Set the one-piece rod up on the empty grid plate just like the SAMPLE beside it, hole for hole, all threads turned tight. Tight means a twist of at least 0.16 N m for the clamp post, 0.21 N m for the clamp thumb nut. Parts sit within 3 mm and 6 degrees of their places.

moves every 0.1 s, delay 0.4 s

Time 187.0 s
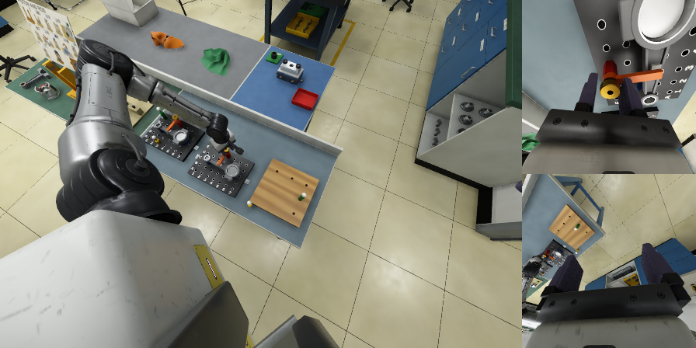C569 R606560262500600500554500416094e595528182 L462684353501600500425500434036e403580354 E557569

hold
hold
L500500501500512500500
L500500501500534500500
L500500501501549500500
L501500501501554500500
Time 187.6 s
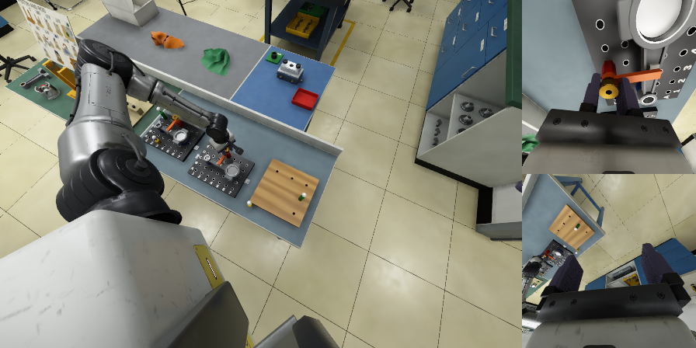C569 R606560261500600500554500416094e595528182 L462684353501600499425500434028e403580354 E557569

L501500501500555500500
L501500501500555500500
L501500501500554500500
L501500501500554500500
L502500501500555500500
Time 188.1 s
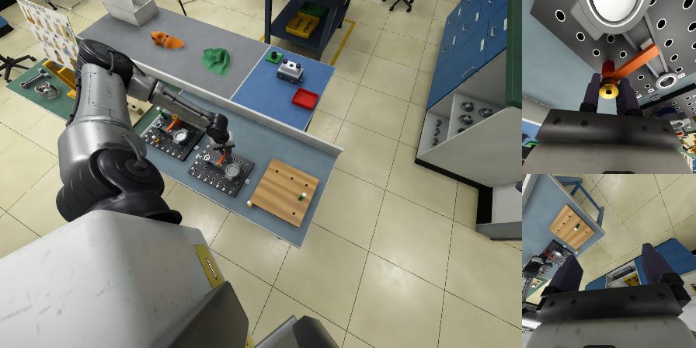C569 R606560261500600500554500416094e595528182 L461684353500600499400500492028e403580354 E557569

L502500501500555500500
L502500500500555500500
L502500500500554500500
L502500500500554499500
L502500500500555499500
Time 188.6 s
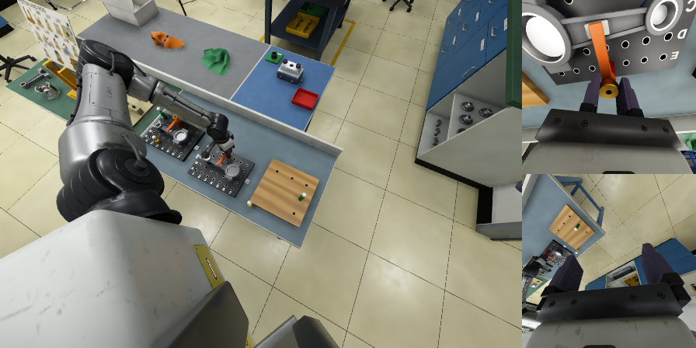C569 R606560261500600500554500416094e595528182 L461684353499600499441500581028e403580354 E557569

L502500500500555500500
L502500499500555500500
L502500499500555500500
L502500499500555500500
L502500499500554500500
